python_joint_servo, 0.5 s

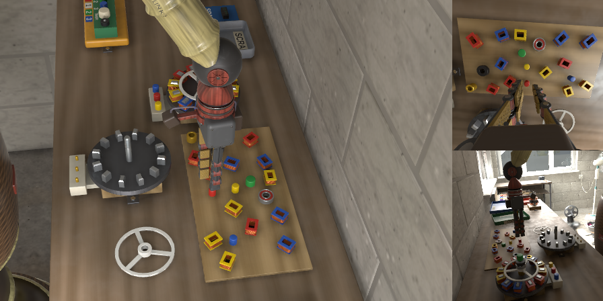R joints 13 25 34 89 0 32 -13, 581 -126 65, 0 0 -100, 0 -100 0, 23. Torso joints 258. Camera 356 -916 984, 21 66 -72, 96 -26 4
arm.servo_j([0.227, 0.432, 0.588, 1.562, -0.002, 0.558, -0.224])
arm.gripper.move(0.023)
torso.move(0.258)

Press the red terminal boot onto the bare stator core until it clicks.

arm.servo_j([0.224, 0.444, 0.593, 1.556, 0.006, 0.545, -0.227])
